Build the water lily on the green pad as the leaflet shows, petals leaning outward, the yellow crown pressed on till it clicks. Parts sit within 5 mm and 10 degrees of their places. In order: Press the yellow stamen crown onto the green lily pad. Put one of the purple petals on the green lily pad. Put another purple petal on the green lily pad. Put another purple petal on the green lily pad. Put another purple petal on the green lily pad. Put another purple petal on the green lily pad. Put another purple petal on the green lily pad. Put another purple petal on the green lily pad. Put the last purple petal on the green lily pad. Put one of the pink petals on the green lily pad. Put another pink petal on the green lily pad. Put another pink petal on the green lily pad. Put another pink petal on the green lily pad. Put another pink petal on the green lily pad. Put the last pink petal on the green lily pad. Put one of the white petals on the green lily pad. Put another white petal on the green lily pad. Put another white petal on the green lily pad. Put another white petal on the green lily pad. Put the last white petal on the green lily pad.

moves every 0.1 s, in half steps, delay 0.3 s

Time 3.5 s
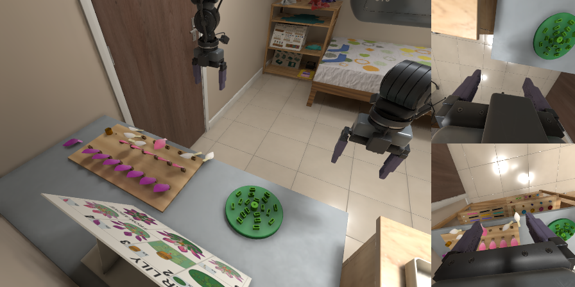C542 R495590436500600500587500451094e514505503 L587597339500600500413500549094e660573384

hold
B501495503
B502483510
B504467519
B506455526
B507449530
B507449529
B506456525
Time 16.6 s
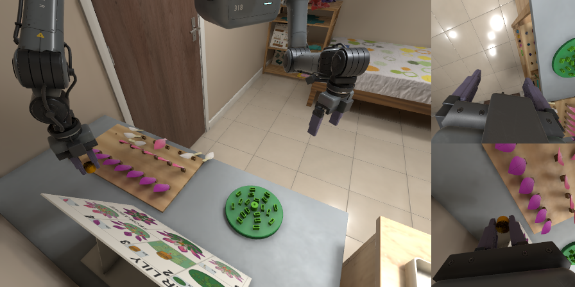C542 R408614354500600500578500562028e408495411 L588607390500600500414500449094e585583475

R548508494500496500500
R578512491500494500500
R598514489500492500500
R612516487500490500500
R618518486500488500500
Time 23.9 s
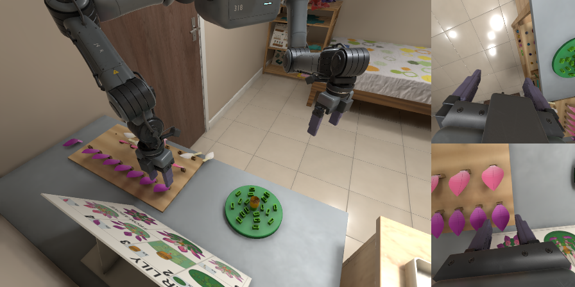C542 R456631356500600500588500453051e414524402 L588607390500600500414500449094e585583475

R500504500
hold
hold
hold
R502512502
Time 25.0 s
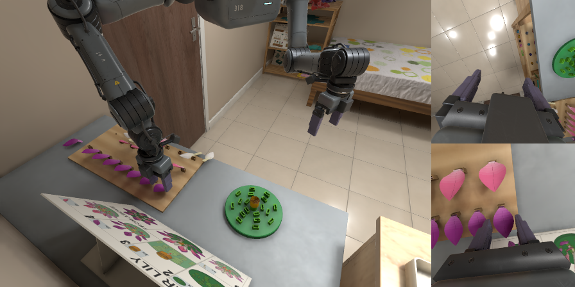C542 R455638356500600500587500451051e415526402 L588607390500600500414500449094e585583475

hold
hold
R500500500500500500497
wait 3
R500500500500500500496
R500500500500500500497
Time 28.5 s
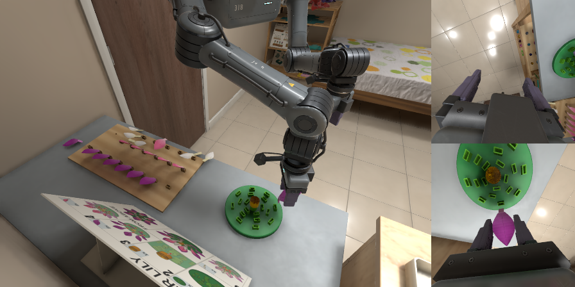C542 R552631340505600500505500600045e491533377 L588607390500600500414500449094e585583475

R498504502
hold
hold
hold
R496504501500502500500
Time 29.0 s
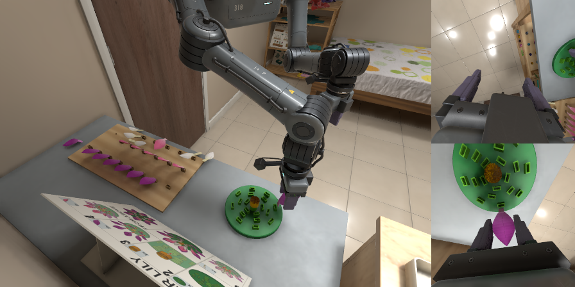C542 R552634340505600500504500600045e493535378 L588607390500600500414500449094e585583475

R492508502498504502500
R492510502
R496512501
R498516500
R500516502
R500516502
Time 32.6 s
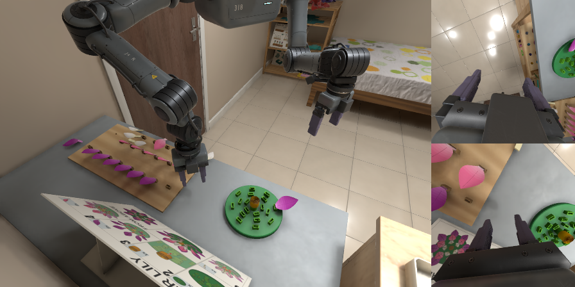C542 R479631356501600500598499518049e425529393 L588607390500600500414500449094e585583475

R409502522500548502500
R426504518500540500500
R447508512500530500500
R467512507500518500500
R484512503500508500500
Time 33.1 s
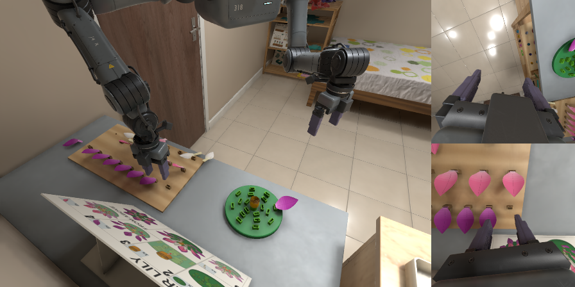C542 R451631362500600500594500465049e410518406 L588607390500600500414500449094e585583475

R494510501
R500506500
R502504500
hold
hold
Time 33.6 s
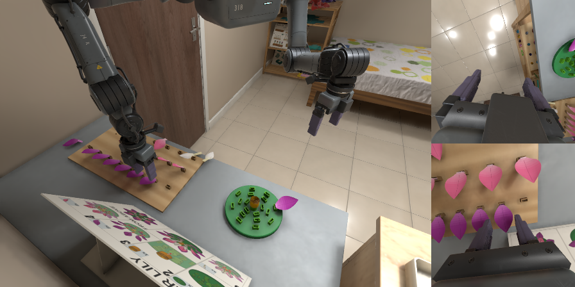C542 R442633364500600500587499451049e408516409 L588607390500600500414500449094e585583475

hold
R500512500
R502524500
R502528500502500500500
R500526500
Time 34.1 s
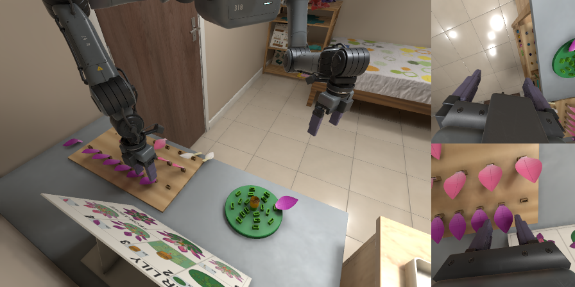C542 R442634364500600500587499451049e408516409 L588607390500600500414500449094e585583475

R500524500
R500520500
R500512500
hold
hold
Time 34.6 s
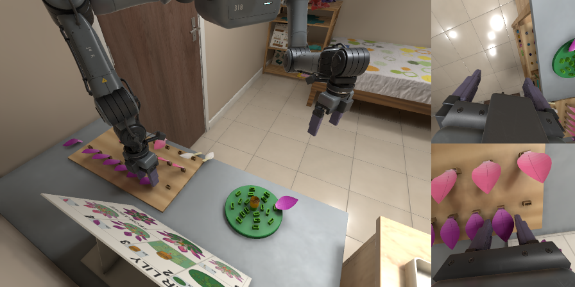C542 R443641364500600501587500451049e410520407 L588607390500600500414500449094e585583475

R498500500500500500497
R500500500500500500496
hold
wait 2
R500500500500500500497
hold
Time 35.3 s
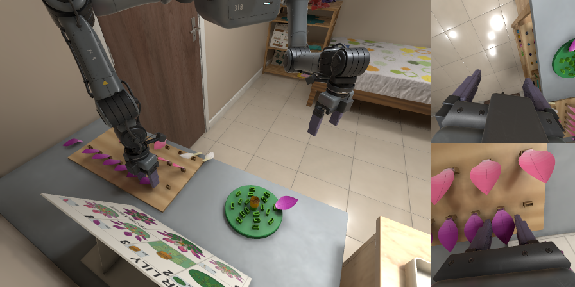C542 R442642364500600501587500451046e410521406 L588607390500600500414500449094e585583475

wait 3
R500478500
R506458501500494500500
R532462497500474500500
R562476494500452500500
R590490492500432498500
R605494491502420498500e538532459
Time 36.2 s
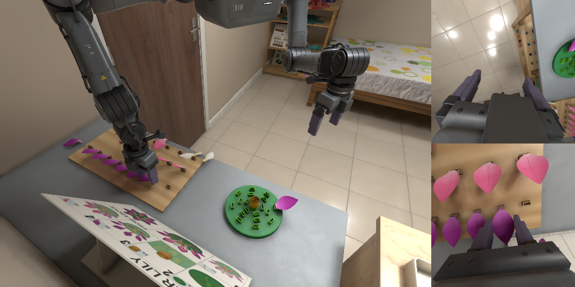C542 R443638364500600500588500452045e409518407 L588607390500600500414500449094e585583475

R608496490502416500500
R610494488500414498500
R611496492500414498500
R611496492500414498500
R610496490500414498500
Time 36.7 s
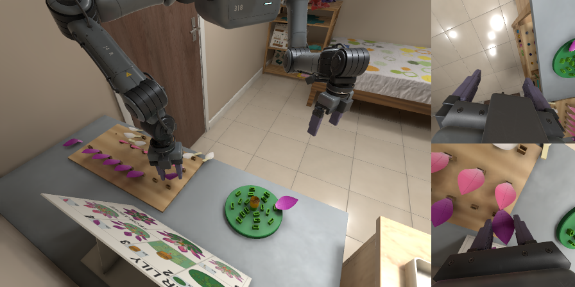C542 R467634362501600501599499515045e417525399 L588607390500600500414500449094e585583475

R608496490500414498500e578520454
R609496492500414498500e584512455
R610496490499414496500
R610496490499414496500
R611496492497414497500
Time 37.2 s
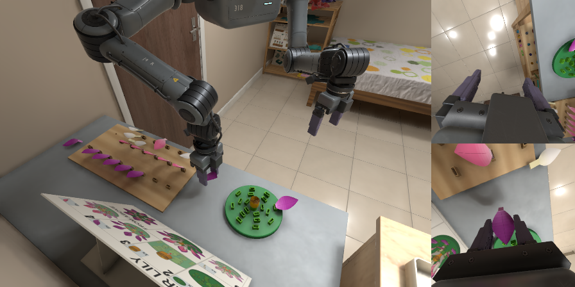C542 R497633360502600502556497583045e436533387 L588607390500600500414500449094e585583475

R609496492497414497500
R605496491497418497500
R592496492499428496500
R574498494500440498500
R550506495498460498500
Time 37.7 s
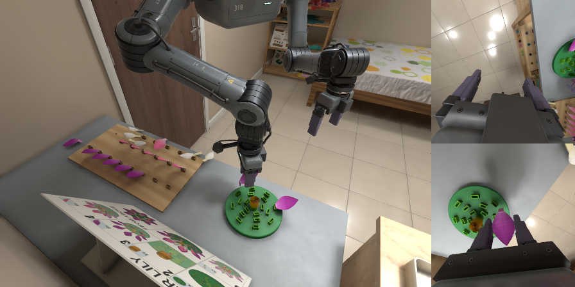C542 R528632358503600503477498597045e461536378 L588607390500600500414500449094e585583475

R530514497498476498500
R512514499500488498500
R502510500
R498508500
R500504500
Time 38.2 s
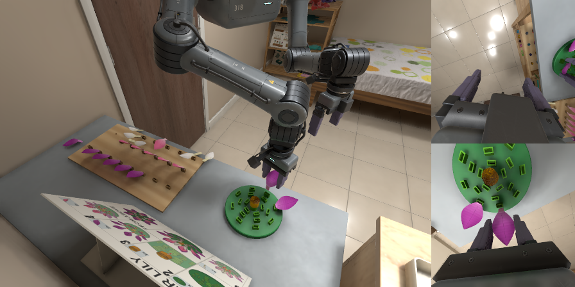C542 R546633356503600503434500575045e479536376 L588607390500600500414500449094e585583475

hold
hold
hold
R497506497500502500500
R497514495500502502500e508498500
R498518498500502502500
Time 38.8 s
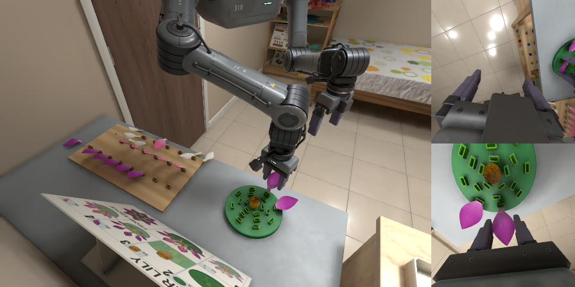C542 R546634356504600504433500574045e480537377 L588607390500600500414500449094e585583475

R500518500
R498520500
R500518500
R500510500
hold
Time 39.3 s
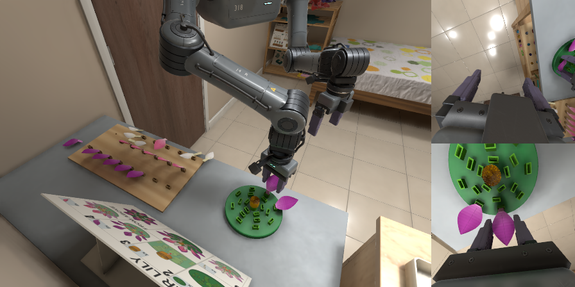C542 R546638356503600504434499575045e481538377 L588607390500600500414500449094e585583475

hold
R500500500500500500511
hold
hold
hold
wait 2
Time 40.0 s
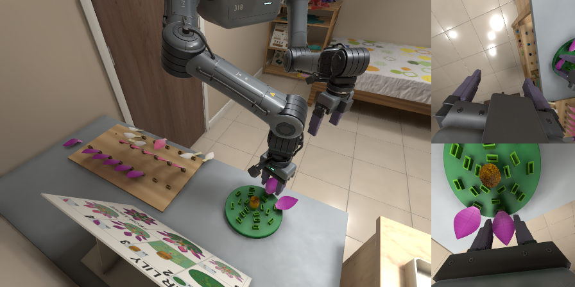C542 R545640356503600504434499575045e482539377 L588607390500600500414500449094e585583475

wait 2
R496476499500502500500
R487452499500508500497
R461438500500526500500
R430440509500546502500
R399458514501566504500
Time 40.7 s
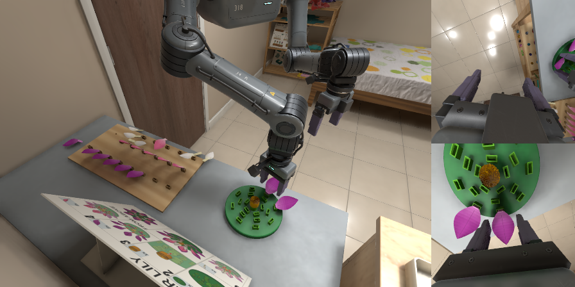C542 R545638356503600504434499575056e481538377 L588607390500600500414500449094e585583475

R381482518503580503497
R375496520503588503500
R375500520503588503500e391482534
R375502520503586503500
R375502520503586503500
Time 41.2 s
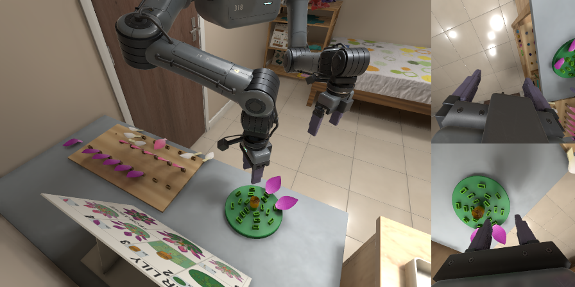C542 R524626358503600502478499598050e457533378 L588607390500600500414500449094e585583475

R375500520500588502500
R377500519500588502500
R375500520500586502500
R377500519500586502500
R375500520500586502500
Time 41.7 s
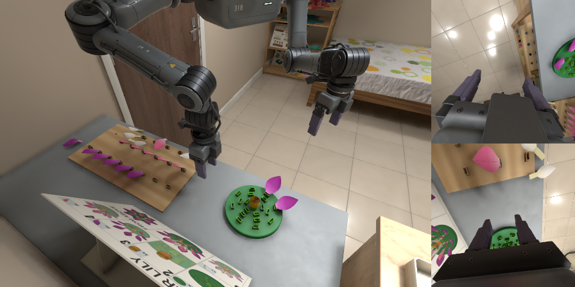C542 R490626363502600501558498582050e428528390 L588607390500600500414500449094e585583475

R375500520500586502500
R377502519500586502500
R381504516500582500500
R399512514500572500500
R417520512498558502500
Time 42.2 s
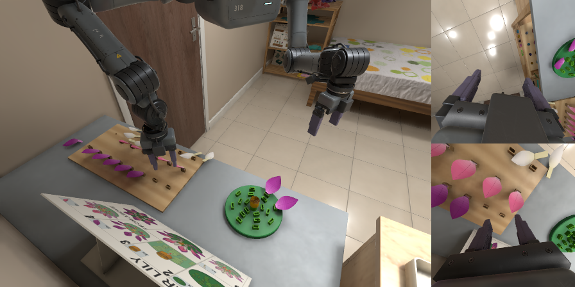C542 R455626368501600500599499512050e408516408 L588607390500600500414500449094e585583475

R448528507498536502500
R474528504500518500500
R490522502500508500500
R498514500
hold
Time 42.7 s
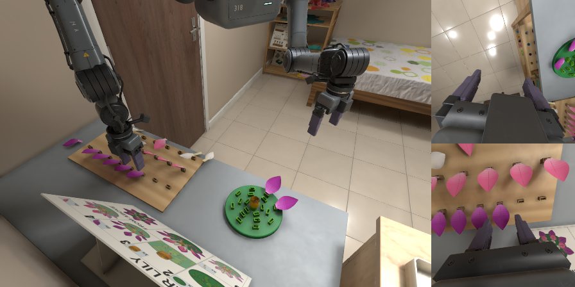C542 R430630371500600500589500454050e403509417 L588607390500600500414500449094e585583475

R502502500
hold
hold
R500514500
R502526500500498498500
R502528500
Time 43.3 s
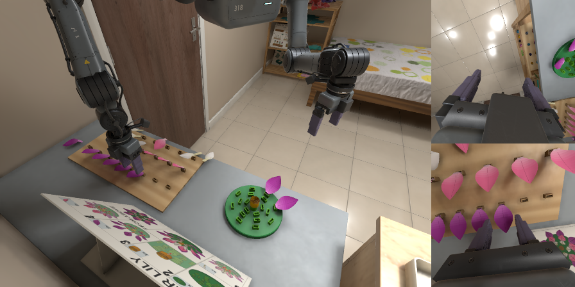C542 R429633371500600500587500450050e403510416 L588607390500600500414500449094e585583475

R500526500
R500524500
R500520500
R500512500
hold
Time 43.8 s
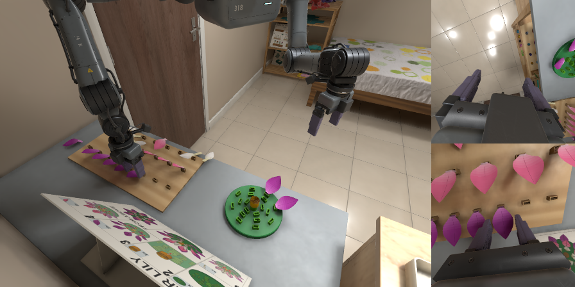C542 R429639371500600500587500451050e405513413 L588607390500600500414500449094e585583475

hold
R500500500500500500497
R500500500500500500496
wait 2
R500500500500500500497
hold
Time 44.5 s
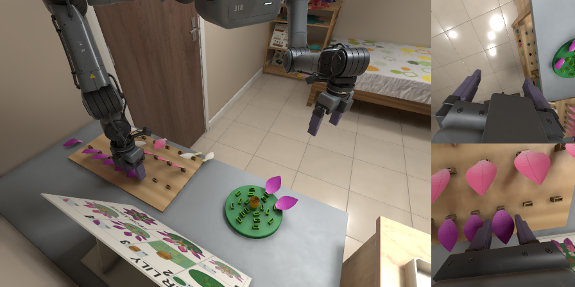C542 R429642371500600500587500451050e405515412 L588607390500600500414500449094e585583475

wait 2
R500478500
R502450500
R508424498500490500500
R522412499502476500500e481474533
R550424495502450500500e493488516
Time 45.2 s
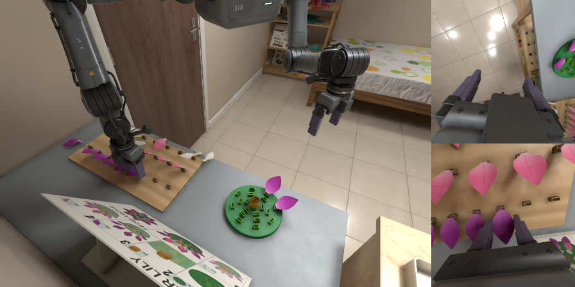C542 R430639371500600500587500451045e405513413 L588607390500600500414500449094e585583475

R574448492502426500500e506504489
R585476494502414500500e516520470
R588492491502412500500
R587498493502412500500
R587500493502412498500
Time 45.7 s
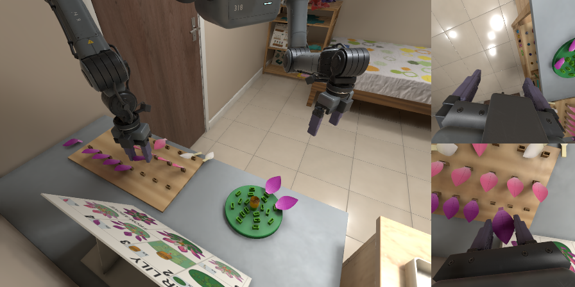C542 R442620370500600500600500494045e402508417 L588607390500600500414500449094e585583475

R587500493502412498500
R586500491502412498500
R587500493502414498500
R585500494502414498500
R585500494500412498500e555526451
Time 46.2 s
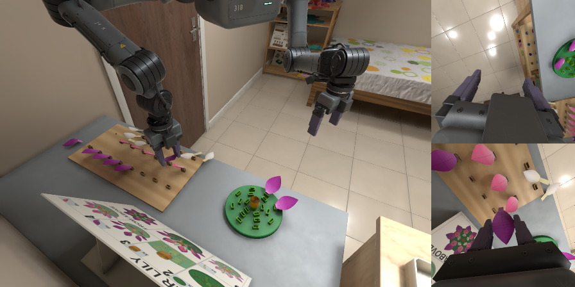C542 R466620368501600502571498570045e410517406 L588607390500600500414500449094e585583475

R584500492500412498500
R584500492502412498500
R585502494502412498500e568518454
R587500493501414496500e572500453
R586498491501414496500e574488455
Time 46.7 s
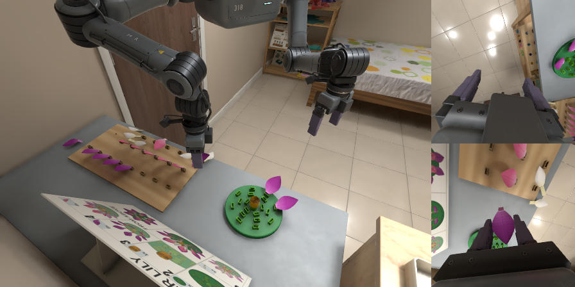C542 R489620367500600504495496600045e424526393 L588607390500600500414500449094e585583475

R584498492501412496500e577484458
R585502494501412496500e578488464
R585508494501414496500e581494470
R578516493499418496500e581500476
R564536494499434496500
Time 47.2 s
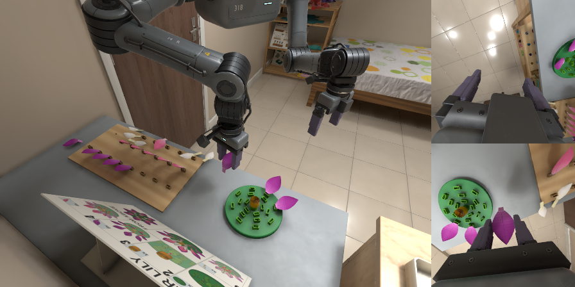C542 R513620365500600505422497563045e445526380 L588607390500600500414500449094e585583475

R546554496501454496500
R524554499502474498500
R506540501500490500500
R500524500
R500514500
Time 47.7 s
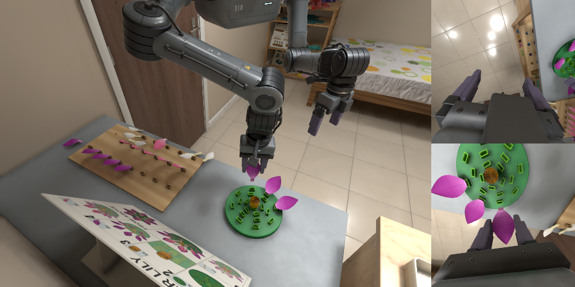C542 R530629363500600506400500507045e465528375 L588607390500600500414500449094e585583475

R500506500498500498500
R500502500
R498502500500500500500
R500500500
hold
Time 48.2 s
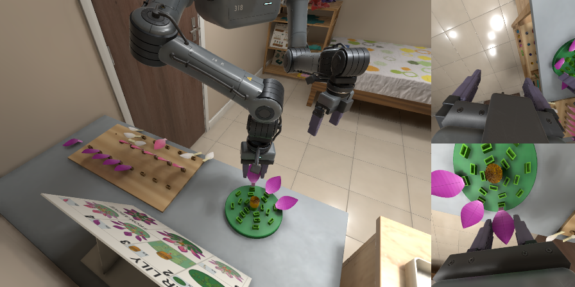C542 R531634363500600505400500504045e467531375 L588607390500600500414500449094e585583475

hold
R500506498498500500500
R499514496497500503500
R500518498
R500518500
R498518500
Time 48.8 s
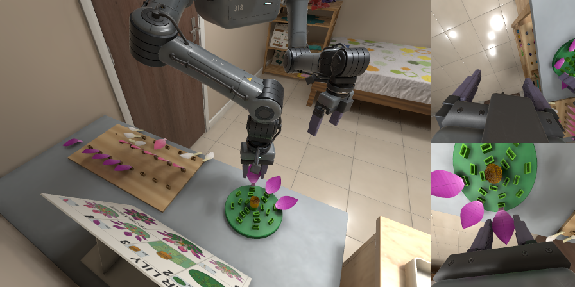C542 R530634363500600505400500504045e467531375 L588607390500600500414500449094e585583475

R500516500
R500510500
hold
R500500500
hold
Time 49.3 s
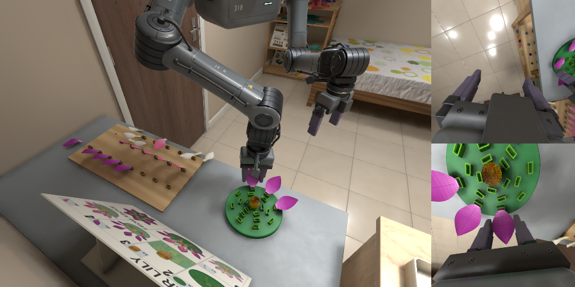C542 R530639363499600504400499504045e469534376 L588607390500600500414500449094e585583475

R500500500500500500511
hold
R500500500
hold
hold
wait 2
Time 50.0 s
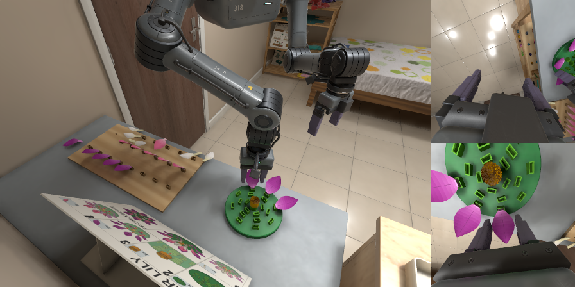C542 R530640363499600504400499504056e469534376 L588607390500600500414500449094e585583475

hold
R498476498500502500500
R492452500500508500497
R467436501500530500500
R440438507500554502500
R416458510498574502500
R407484513499584504497e410488526
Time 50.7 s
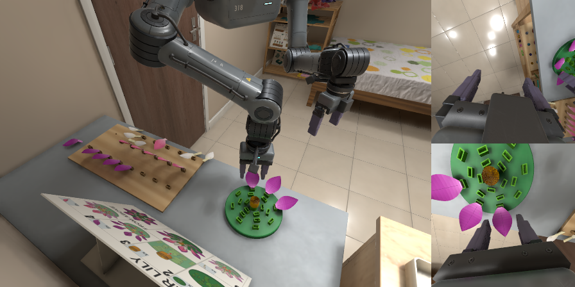C542 R529633363499600504400499510056e467531376 L588607390500600500414500449094e585583475

R403498515501588504500e413488532
R401500516500590502500
R401502516498590502500
R401502516499590504500
R403500515500590502500
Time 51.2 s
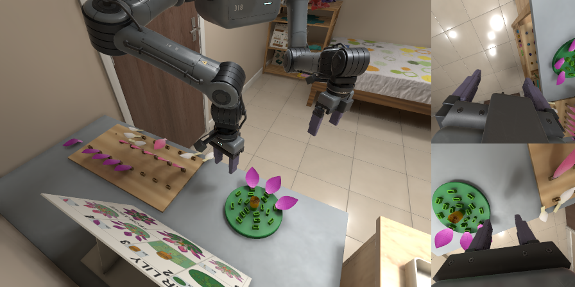C542 R505625366500600503434498575050e444527381 L588607390500600500414500449094e585583475

R403500515500588502500
R401500514498588502500
R403500515498588502500
R403500515498590502500
R403500515500590500500
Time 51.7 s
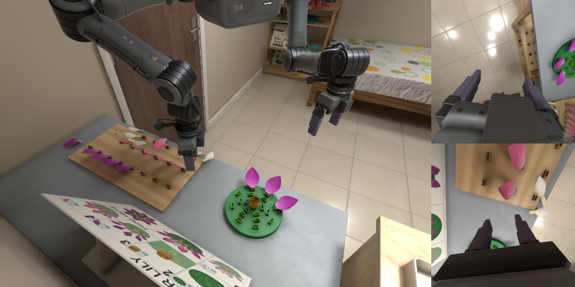C542 R478625370500600502513498599050e421523395 L588607390500600500414500449094e585583475

R401500514500588500500
R401500514498588502500
R403500515498590502500e465472557
R403500515498590500500e468476558
R403502515498588500500e475480553
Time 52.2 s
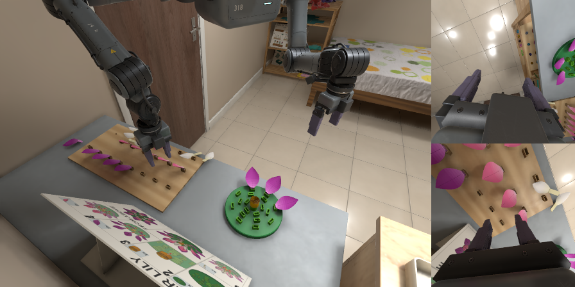C542 R450625374500600502584499555050e406514411 L588607390500600500414500449094e585583475

R407504513500584500500
R419514512500574500500
R433522511500560500500
R457530508500540500500
R478530503498520500500
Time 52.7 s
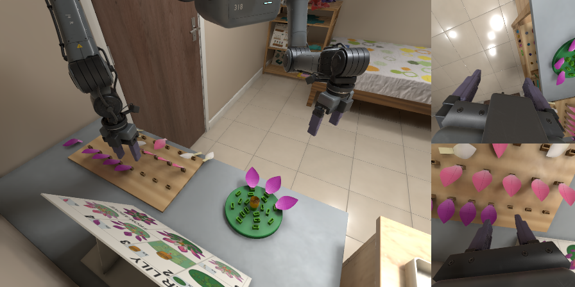C542 R424626377500600501597500475050e399508425 L588607390500600500414500449094e585583475

R494522501
R498514500
R500506500500500500500
R500502500
hold
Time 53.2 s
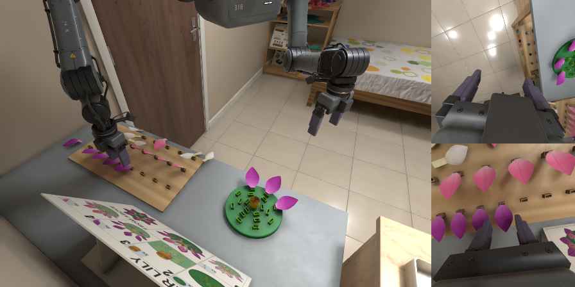C542 R416633379500600500587500451050e399508426 L588607390500600500414500449094e585583475

hold
R502514502
R502526502
R500528500
R500524500
R500524500
